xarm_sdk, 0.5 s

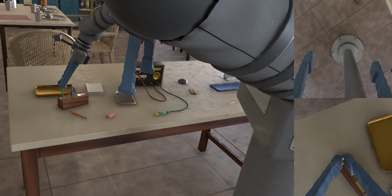R 718 -353 105, 40 15 -90, 34 -94 0, 5. L 383 72 336, 0 0 -100, -20 -98 0, 124. Camera 333 629 545, 4 -91 -42, -99 -10 11
right.set_servo_cartesian([718.3, -352.7, 104.6, -179.9, -25.2, 20.1])
right.set_gripper_position(36)
left.set_servo_cartesian([382.9, 71.5, 335.7, 179.8, 0.1, -11.3])
left.set_gripper_position(850)

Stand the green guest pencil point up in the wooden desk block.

right.set_servo_cartesian([719.6, -352.2, 75.7, -179.9, -25.2, 20.1])
right.set_gripper_position(0)
left.set_servo_cartesian([382.9, 71.6, 335.7, 179.8, 0.1, -11.3])
